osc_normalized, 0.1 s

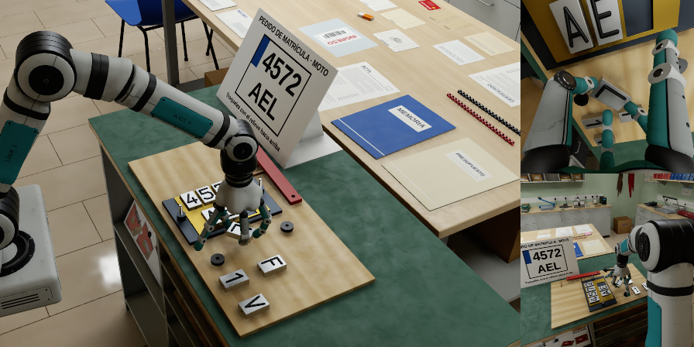R 570 -55 919, 0 0 -100, 48 -88 0, 53, tips 0 -36 146, 100 -32 140, 21 31 146, -17 24 145, -99 -32 140. Base. Camera 199 -1145 1990, 28 73 -62, 94 -35 1

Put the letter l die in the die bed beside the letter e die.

[0.028, 0.051, 0.018, 0.000, 0.000, 0.283, 0.52, 0.000, 0.000, 0.000, 0.000, 0.000, 0.000, 0.000, 0.000, 0.000, 0.000, 0.000, 0.000, 0.000, 0.000, 0.000, 0.000, 0.000, 0.000]
